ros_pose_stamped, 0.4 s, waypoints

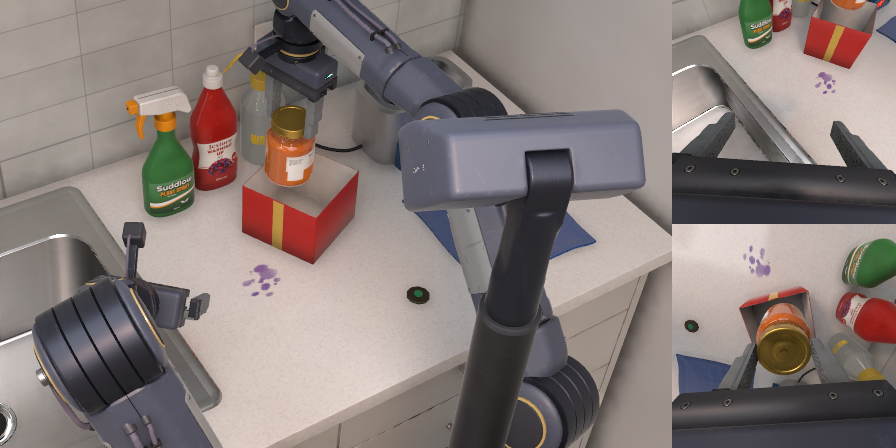R 614 -190 228, 4 0 -100, 95 32 4, 60. L 484 90 128, 56 -52 -64, -69 -73 -1, 110. Camera -458 504 1218, 59 -43 -68, -54 -84 6
right_pose: {position: {x: 0.6140, y: -0.1898, z: 0.2277}, orientation: {x: 0.583, y: 0.812, z: 0.012, w: 0.018}}
right_gripper: {position: 0.0600}
left_pose: {position: {x: 0.4842, y: 0.0902, z: 0.1276}, orientation: {x: 0.842, y: -0.336, z: 0.394, w: 0.154}}
left_gripper: {position: 0.1100}

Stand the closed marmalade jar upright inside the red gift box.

right_pose: {position: {x: 0.6176, y: -0.2185, z: 0.2278}, orientation: {x: 0.583, y: 0.812, z: 0.013, w: 0.021}}
right_gripper: {position: 0.0502}
left_pose: {position: {x: 0.4841, y: 0.0899, z: 0.1271}, orientation: {x: 0.842, y: -0.336, z: 0.393, w: 0.155}}
